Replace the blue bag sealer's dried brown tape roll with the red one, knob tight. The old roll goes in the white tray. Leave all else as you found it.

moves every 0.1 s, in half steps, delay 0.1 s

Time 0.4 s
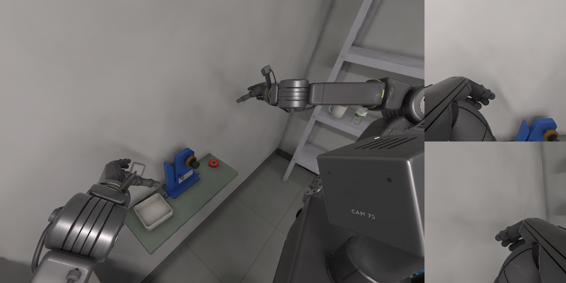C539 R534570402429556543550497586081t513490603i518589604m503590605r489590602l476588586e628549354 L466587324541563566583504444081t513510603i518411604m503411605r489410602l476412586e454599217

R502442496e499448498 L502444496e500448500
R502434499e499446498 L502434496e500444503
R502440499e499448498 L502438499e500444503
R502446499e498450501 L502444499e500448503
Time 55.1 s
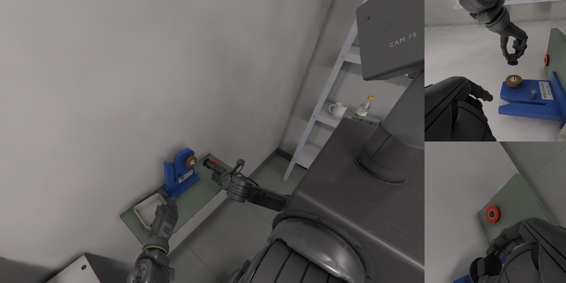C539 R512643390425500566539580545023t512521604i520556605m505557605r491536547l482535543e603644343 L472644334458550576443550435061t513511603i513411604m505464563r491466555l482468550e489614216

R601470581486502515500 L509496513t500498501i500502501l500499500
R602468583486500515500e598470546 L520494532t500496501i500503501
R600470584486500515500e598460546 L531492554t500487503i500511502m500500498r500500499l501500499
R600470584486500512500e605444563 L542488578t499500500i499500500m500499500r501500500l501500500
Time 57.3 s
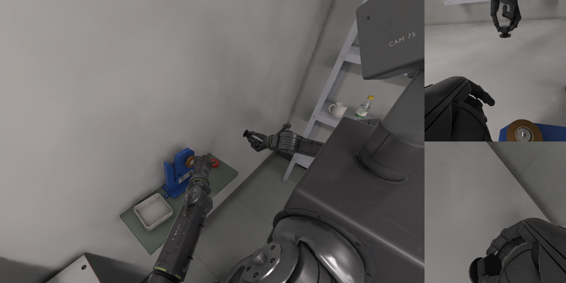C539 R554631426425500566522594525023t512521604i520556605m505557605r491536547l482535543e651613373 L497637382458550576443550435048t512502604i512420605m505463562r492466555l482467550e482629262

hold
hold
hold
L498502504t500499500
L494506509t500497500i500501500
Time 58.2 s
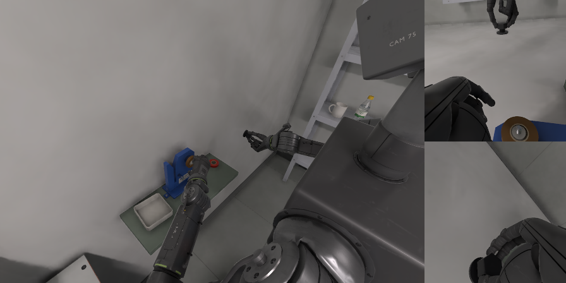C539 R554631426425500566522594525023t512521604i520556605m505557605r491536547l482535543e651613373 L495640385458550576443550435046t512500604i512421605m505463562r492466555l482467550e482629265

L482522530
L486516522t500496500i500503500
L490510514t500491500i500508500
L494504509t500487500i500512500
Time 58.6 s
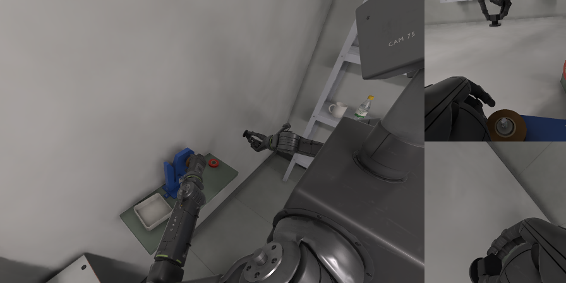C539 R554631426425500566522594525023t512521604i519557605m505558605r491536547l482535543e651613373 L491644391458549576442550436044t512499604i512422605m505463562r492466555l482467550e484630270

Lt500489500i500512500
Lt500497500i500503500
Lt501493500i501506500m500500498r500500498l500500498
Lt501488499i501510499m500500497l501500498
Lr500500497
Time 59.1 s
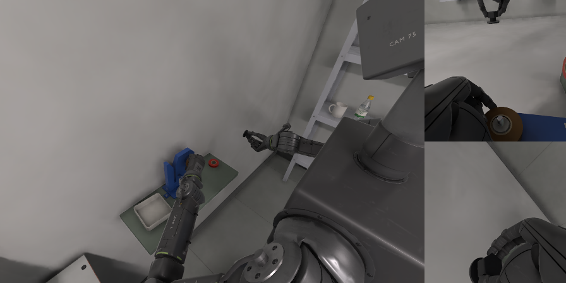C539 R554631426425500566522594525023t512521604i519557605m505558605r491536547l482535543e651613373 L491645393458549576442550436033t512492604i512430605m505463562r492466555l482467550e484630271

Lt500486499i501513499m500500497l501500498
L502500496m500500497r500500498
L507500493r500500498l500500498
L516500484m500500497r500500498l500500498
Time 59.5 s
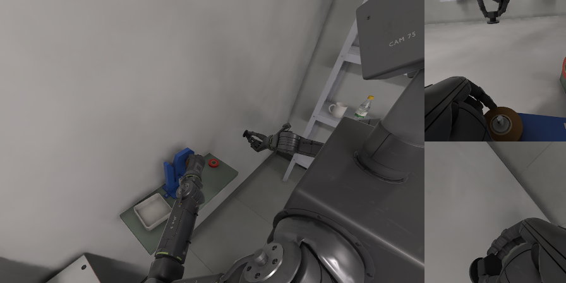C539 R554631426425500566522594525023t512521604i519557605m505558605r491536547l482535543e651613373 L491645393458549576442550436032t512491604i513430605m505463558r492466552l483467547e484630271

L523498474499498498500
L525496463496496491500t502486499m500500498r500500498l500500498
L517494454492494481500m500500498r500500498
L500492448485492469500
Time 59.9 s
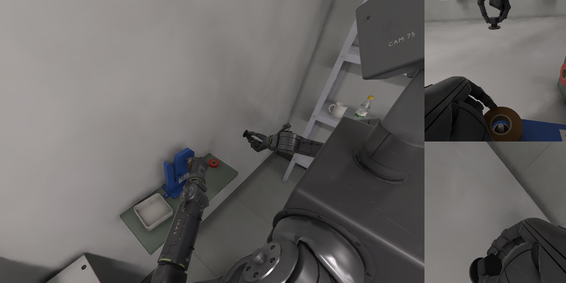C539 R554631426425500566522594525023t512521604i519557605m505558605r491536547l482535543e651613373 L495645388458552575445551434031t512491604i513430605m505463555r492466550l482467545e485631268

L484492445480490461500
L470490447477486453500t501487499m500499498r500499499l500499499
L463490450474486450500
L457488452472484446500
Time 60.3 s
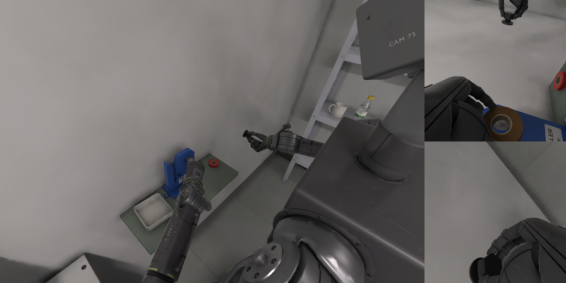C539 R554631426425500566522594526023t512521604i519557605m505558605r491536547l482535543e651613373 L492644379469570565463554424032t513491605i513430605m505463553r492466548l482466544e480627261

L452488453472484446500
L451490454472484446500r500499499l500499499
L449492458472486446500
L445492460472486446500
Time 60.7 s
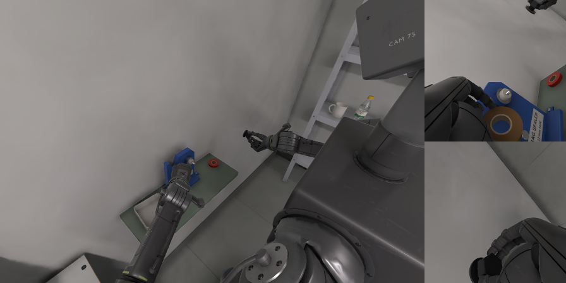C539 R554631426425500566522594526023t512521604i519557605m505558605r491536547l482535543e651613373 L483643369493588547491547412032t513491605i513430605m505462552r492465547l482465543e468615255

Rt500517495 L442492462472484446500
L440492464472484446500e458430485
L439492465472484446500
L435492467472484446500
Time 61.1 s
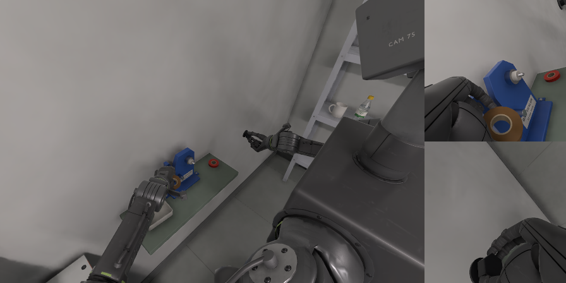C539 R554631426425500566522594526023t511521604i519557605m505558605r491536547l482535543e651613373 L475642363516593534510533406032t513491605i513430605m505462552r492465547l482465543e463606252

L435494470473484448500
L437494473476486448500
L442494477478486454500
L456494482483490465500
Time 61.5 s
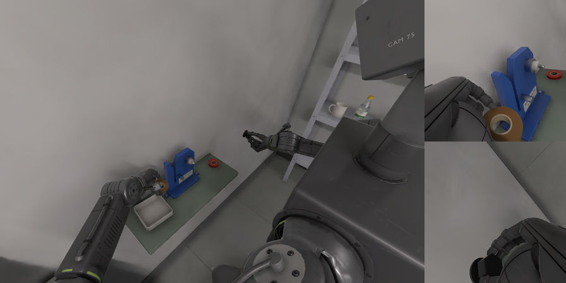C539 R554631426425500566523594526023t511521604i519557605m505558605r491536547l482535543e651613373 L463641357545587521528509404032t513491605i513430605m505462552r492465547l482465543e458598252

L472494488488494476500
L487498492494496487500
hold
hold
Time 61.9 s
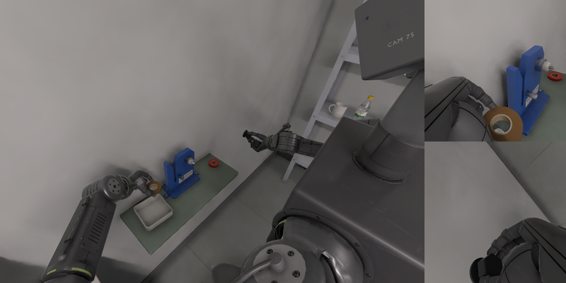C539 R554631426425500566523594526023t511521604i519557605m505558605r491536547l482535543e651613373 L459641355554582518532500405032t513491605i513430605m505462552r492465547l482465543e458597253

hold
R502502499 L502502499
R502514499e498516501 L502514499e500514503
R502530499e498532501 L502530499e500530503
R500548497t502517495m500491497e498548501 L502548499e500546503
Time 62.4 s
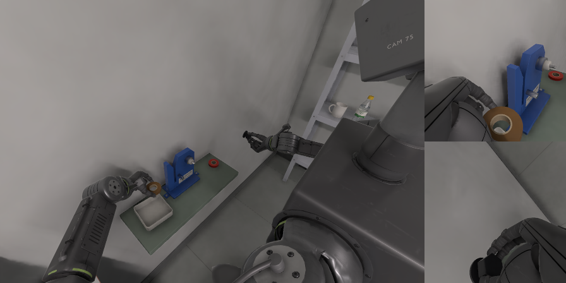C539 R554632426425500566523594526023t511521604i519557605m505558605r491536547l482535543e651614373 L459642355554582518532500405032t513491605i513430605m505462552r492465547l482465543e458598253

R500560497e499554498 L499560498e502556503
R502560499e498556497 L500560497e502558503
R502556499e499554498 L502556499e501554502
R502552499e498552501 L502550499e500552503
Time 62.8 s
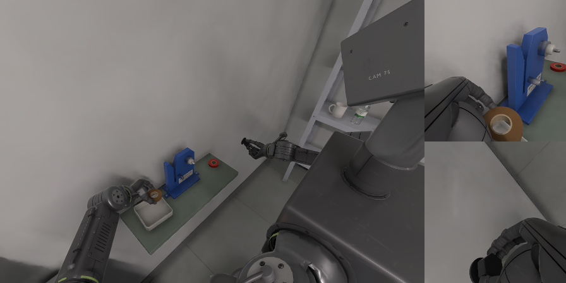C539 R554643426425500566522594525023t511521604i519557605m506558605r491536547l482535543e651623372 L459653355554582518532500405032t513491605i513430605m505462552r492465547l482465543e458607253

R502548499e500552503 L502548499e500550503
R502548499e500552503 L502548499e500552500
R502544499e498552504 L502544499t500487499r499499500e500550500
R502536499e499546506 L502536499e497546500
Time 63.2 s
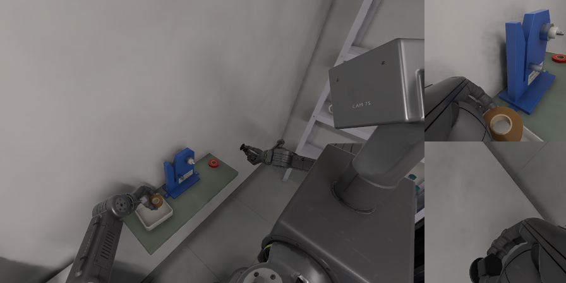C539 R554653426425500566523594525023t511521604i519557605m506558605r491536547l482535543e651635373 L459663356554582518532500405032t513491605i513430605m505462552r492465547l482465543e458619253

R502520499
hold
R500500497 L500500497
hold
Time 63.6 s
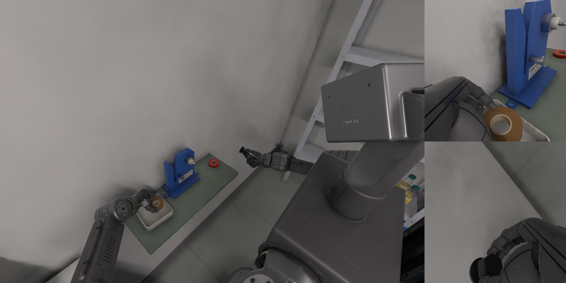C539 R554656426425500566523594526023t511521604i519557605m506558605r491536547l482535543e651638373 L459665356554582518532500405032t512491605i513430605m505462552r491464547l482465543e458622253

hold
Rt503517496m499491497
hold
L502504499500504500500
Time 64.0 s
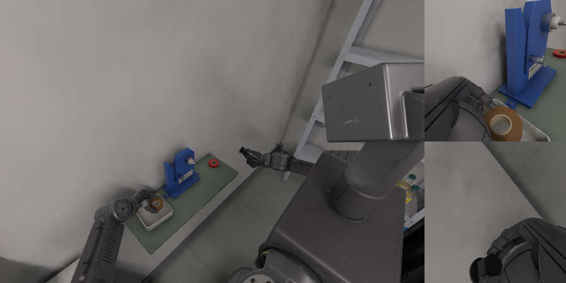C539 R554656426425500566523594526023t512521604i519557605m506558605r491536547l482535543e651638373 L459666355554582518532500405032t512491605i513430605m505462552r491464547l482465543e458622253

L502508499500508500500
L503518498502514499500
L504528499500520500500
L504534499500522500500
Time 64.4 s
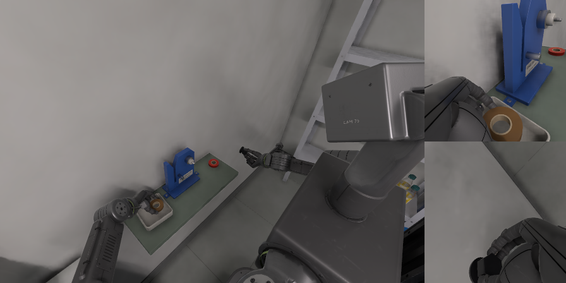C539 R554656426425500566523594526023t513521605i519557605m505557605r491536547l482535543e651638373 L459668355555582515526500403032t512491605i513430605m505462552r491464547l482465543e458623254

L503534500500520500500
L502530499500514500500
Rt500517495i500491498 L502522499
L500514497
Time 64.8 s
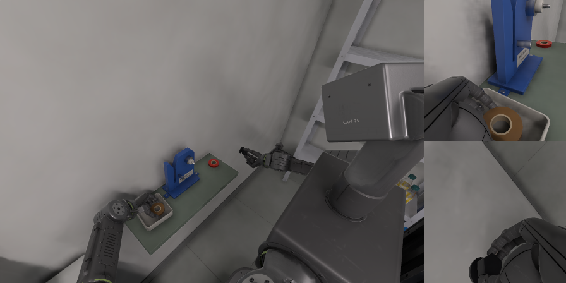C539 R554656426425500566523594525023t513521605i519557605m505557605r491536547l482535543e651638373 L460674355557582509515500401032t512491605i513430605m505462552r491464547l482465543e460627258

L502510499t501489499i501510499
L502504499500500500500t500496500i500504500
Lt500501500i500499500
Li500499500
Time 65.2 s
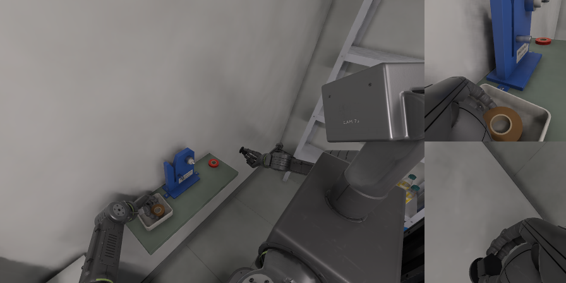C539 R554656426425500566523594526023t512521604i520556605m505557605r491536547l482535543e651638373 L460676355557582509515500401033t512491605i513430605m505462552r491464547l482465543e460628259

Lt500502500i500498500
Lt500502500i500498500
Lt500506500i500495500m500500501r500500501l500500501
Li500496500m500501505r500502503l500501503
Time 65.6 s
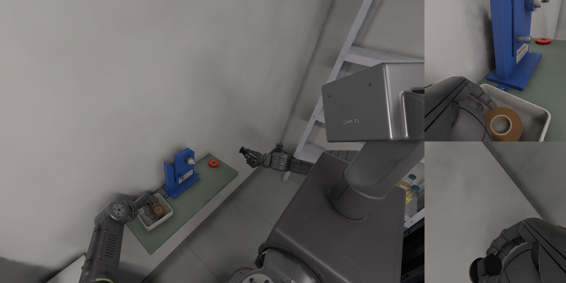C539 R554656426425500566522594526023t512521604i520556605m505557605r491536547l482535543e651638373 L460676355557582508515500401036t512493605i512427605m505462552r491464547l482465543e460628259

Lt501504500m500502506l501503503
Lm500501506r500501504l500501503
Lm500500505
Lm500500504r500500502l500500502
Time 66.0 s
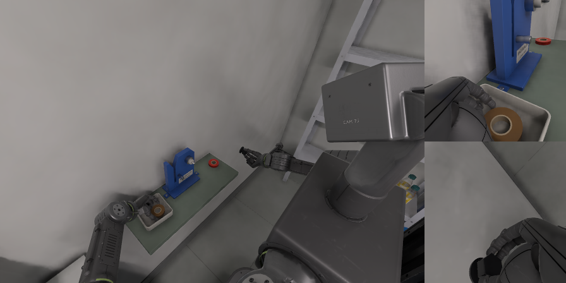C539 R554656426425500566522594526023t512521604i520556605m505557605r491536547l482535543e651638373 L460676355557582509515500401042t513498605i512424605m505464559r491466551l481467546e460628259

Lm500500503r500500502
Ll501500501
Lr500500502l501500501
Ll501500501
Lr500500502l500500501
L500494497l500500501
L502484499l500500502
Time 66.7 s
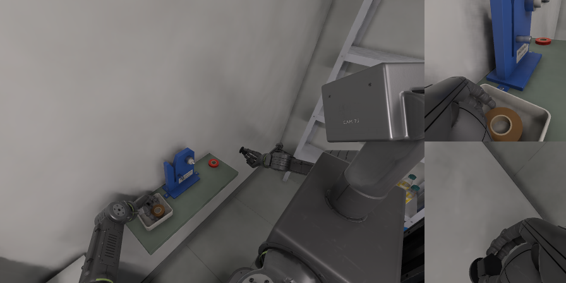C539 R554656426425500566522594526023t512521604i520556605m505557605r491536547l482535543e651638373 L460676355557582509515500401042t513498605i512424605m505464562r491466555l482467549e460628259

L506468498
L512454499500498500500t500502500i500498500
L533452499502494499500
L558456499500488497500t500503500i500497500
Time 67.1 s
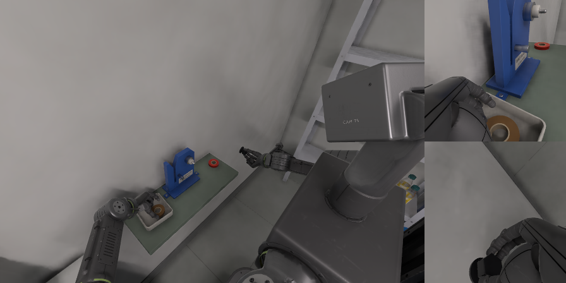C539 R554656426425500566522594526023t512521604i520556605m505557605r491536547l482535543e651638373 L462669355557582509516500401044t513500605i512422605m505464562r491466555l482467550e459625257

L588472500502482496500
L610484504502476496500i500498500
L625494510504472495500
L629496520504470492500
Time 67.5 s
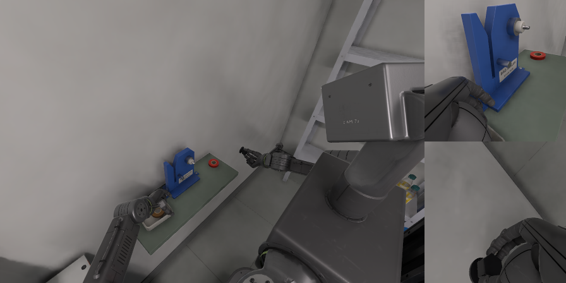C539 R554656426425500566522594526023t512521604i520556605m505557605r491536547l482535543e651638373 L476666356556581516527500404047t513502605i512420605m505464562r491466555l482467550e459624253

Rt502517495m500492497 L625498535506468491500
L618498549506466491500
L606496567507462493500
L593496581507460493500e564590587
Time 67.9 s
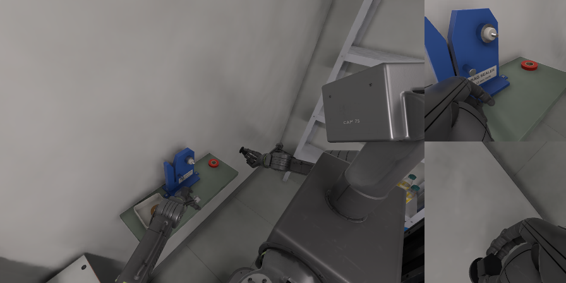C539 R554656426425500566523594526023t512521605i520556605m506558605r491536547l482535543e651638373 L498666364555578529545501411047t513502605i512420605m505464562r491466555l482467550e463632256

L577496595507460493500
L562498606505462494500
L543498614504462495500
L528498620504464495500
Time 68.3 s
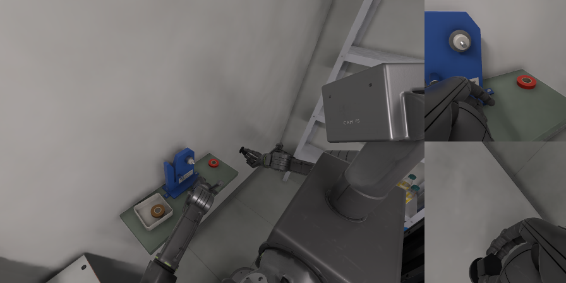C539 R554656426425500566523594525023t512521605i520556605m506558605r491536547l482535543e651638373 L512665382550575544565502424047t513502605i512420605m505464562r491466555l482467550e475647273

L516500623504466495500e572514613
L504500624504470495500
L495500618503472498500
L490500607503476498500e548470593
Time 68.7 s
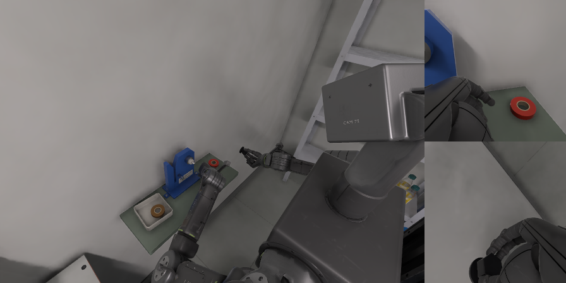C539 R554656426425500566523594525023t512521605i520556605m506558605r491536547l482535543e651638373 L514665404543572555578500438047t513502605i512420605m505464562r491466555l482467550e488650293

L489500581502482499500e526462575
L490498556502488499500e506460554
L491498529500492500500e499472533
L494500512e497484517
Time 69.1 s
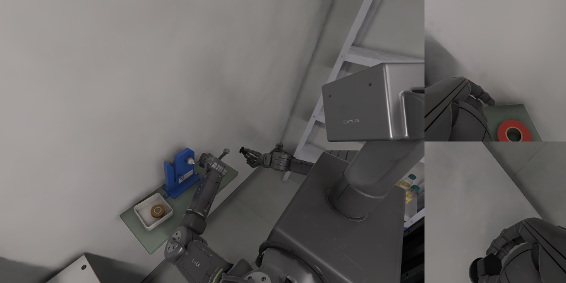C539 R554656426425500566522594525023t512521605i520556605m506558605r491536547l482535543e651638373 L513665419538571560584500446047t513502605i512420605m505464562r491466555l482467550e494645307

hold
hold
hold
L502504499
L505512504e500492507
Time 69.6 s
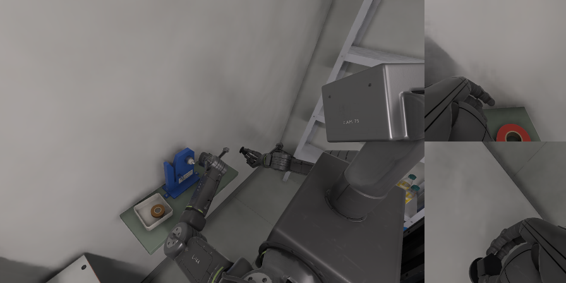C539 R554656426425500566522594525023t512521605i520556605m506558605r491536547l482535543e651638373 L512665420537571560585500447047t513502605i512420605m505464562r491466555l482467550e493643309

L508526511t500495501i500505501l501500499e500486514
L510536518t500499500i500502500l501500500e504482519
L513542518t500497500i500503500e509484523
L511542516501500502500t500501499i500499499e510482525
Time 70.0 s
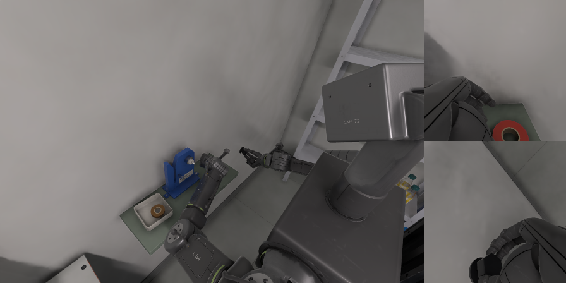C539 R554656426425500566522594525023t512521605i520556605m506558605r491536547l482535543e651638373 L513669422537571560585500447044t513499605i512423606m505464562r491466555l482467550e493641311

L509536513t500499500i500501500e509486520
L507526510t500493500i501507500m500500498r500500498l500500498e510488518
L506516505t500496500i500504500m500499500r500501500l499500500e506490513
L504510502t500492500i500508500l500500501e502488510
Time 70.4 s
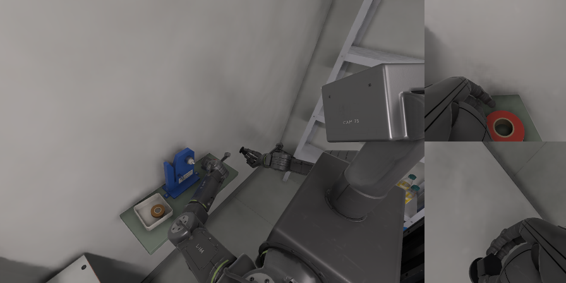C539 R554656426425500566522594525023t512521605i520556605m506558605r491536547l482535543e651638373 L515676425537571560585501447042t513498605i513424606m505464562r491466555l482467550e495639315

Lt500491500i500509500m500500501l500500501
Lt500491500i500504500
Lt500501500i500501500
Lt500496500i501505500m500500499r500499499l500500499
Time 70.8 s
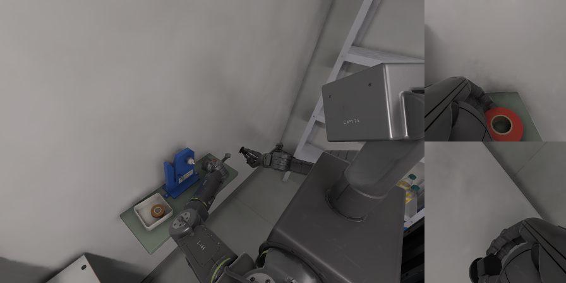C539 R554656426425500566522594525023t512521605i520556605m506558605r491536547l482535543e651638373 L515677426537571560585501447033t513492605i513430606m505463562r491467555l482467550e495637316

Lt500492499i501512499m500500497r500500497l501500498
Rt503517495i498491497m499492498 Lt500489499i501512499
R500490497e498492501 L500490497t500488499i501512499m500500497r500500498l501500498e501492502
R500476497e498476501 L500474497t500487499i501513499m500500497r500500498l501500498e501476502
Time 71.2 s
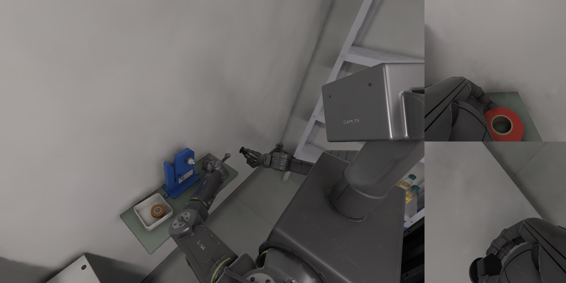C539 R554656426425500566522594525023t512521605i520556605m506557605r491536547l482535543e651638373 L515677426537571560585501447032t513492605i513431605m505463560r491466553l482467549e495637316

R500458497e500460503 L500456497r500500498e501460502
R500442497e499448506 L500442497m500500497r500500498l500500498e498450501
R500436497e500446507 L500438497e498448501
R500442497t500517495e499448506 L500442497t501487499m500500498r500500498l500500498e500448503
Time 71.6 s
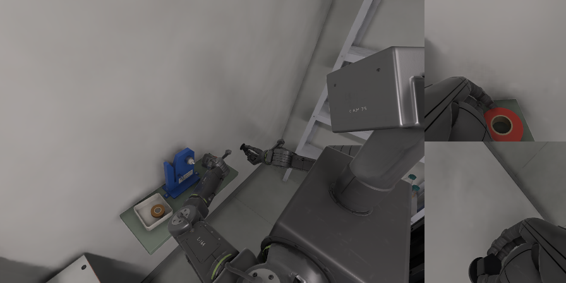C539 R554650426425500566522594525023t514521605i519557605m505557605r491536547l482535543e651632374 L515671426537571560585501447032t513492605i513432606m505463557r492467551l483467547e495632316

R499448498e498452501 L500448497m500500498r500500498e501450502
R499450498e500452500 L500450497e503450500
R500448497e500450500 L500448497m500499498r500499498l500499498e503450500
R500448497e500450500 L500448497e501450502
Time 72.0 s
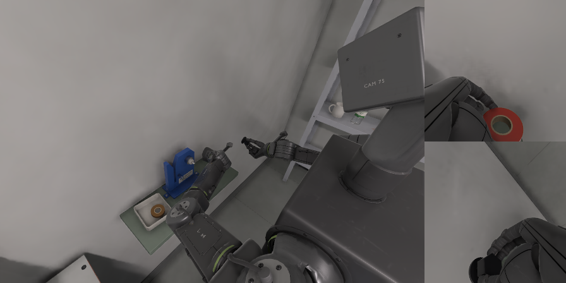C539 R554640426425500566522594525023t513521605i519556605m505557605r491536547l482535543e651623374 L515661426537571560585501447032t513492605i513432606m505463554r492467549l482467545e495623316

R500452497e499452498 L500452497e503450500
R500464497e498458494 L499464498e506454501
Re498474494 Le506472501
Lt502487499r500499500l500499500
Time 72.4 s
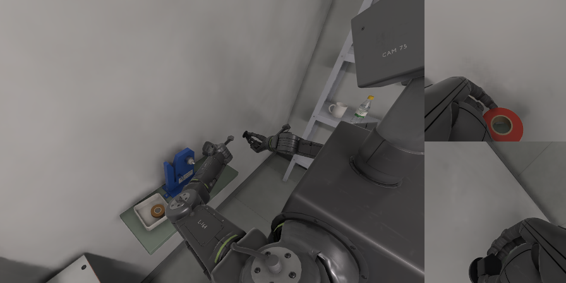C539 R554631426425500566522594526023t513521605i519556605m505557605r491536547l482535543e651614373 L515653426537571560585501447033t513492605i513432606m505462553r492466548l482466543e495613316

hold
hold
Rt500517495i500491497
Lr499499499
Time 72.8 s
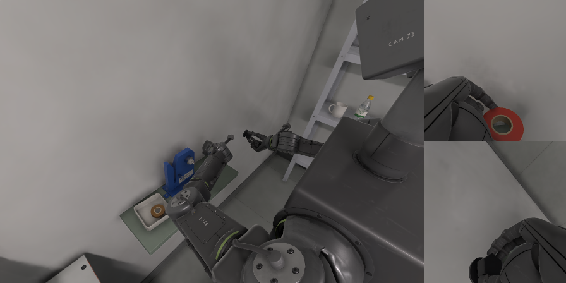C539 R554631426425500566522594525023t513521605i519556605m505557605r491536547l482535543e651614373 L515653426537571560585501447033t514492605i513432606m505462553r492465548l482465543e495612316

L501496494
L499496488502502506500e490496497
L501494480503506515500e480494492
L499492467505514528500e467494481
